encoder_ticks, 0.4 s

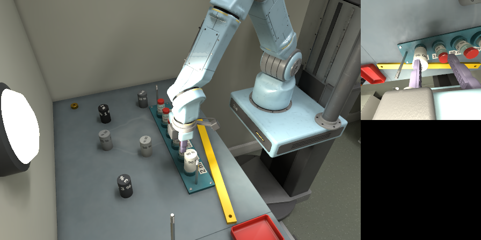R joints -23 33 -2 114 -8 35 11, 499 164 128, 5 0 -100, 0 -100 0, 50. Torso joints 501. Camera 710 698 736, -27 -71 -65, -94 35 0
1791,2424,2021,3350,1956,2442,2175,50,501

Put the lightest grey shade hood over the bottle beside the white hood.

1916,2476,2037,3258,1937,2510,2046,50,501
